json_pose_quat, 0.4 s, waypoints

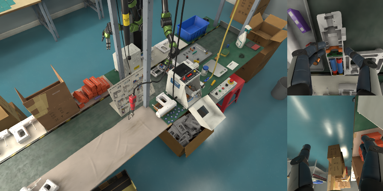R -4 -461 994, -4 -30 -95, 99 -14 0, 126, tips 0 -75 146, 12 74 147, -12 74 147. L 527 -71 785, 1 5 -100, -17 -98 -5, 50, tips 0 34 146, 12 -31 146, -12 -35 147. Base. Camera 1433 -1156 2251, -45 37 -81, 64 77 0
{"right": {"position": [-0.004, -0.461, 0.994], "rotation": [0.103, 0.745, 0.649, -0.116], "gripper": 0.126, "thumb": [0.000, -0.075, 0.146], "index": [0.012, 0.074, 0.147], "middle": [-0.012, 0.074, 0.147]}, "left": {"position": [0.527, -0.071, 0.785], "rotation": [0.027, -0.996, 0.085, -0.001], "gripper": 0.050, "thumb": [0.000, 0.034, 0.146], "index": [0.012, -0.031, 0.146], "middle": [-0.012, -0.035, 0.147]}, "base": [0.000, 0.000, 0.000]}

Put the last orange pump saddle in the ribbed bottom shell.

{"right": {"position": [-0.004, -0.462, 0.994], "rotation": [0.104, 0.744, 0.649, -0.117]}, "left": {"position": [0.527, -0.070, 0.795], "gripper": 0.051, "thumb": [0.000, 0.035, 0.146], "index": [0.012, -0.032, 0.146], "middle": [-0.012, -0.033, 0.147]}}
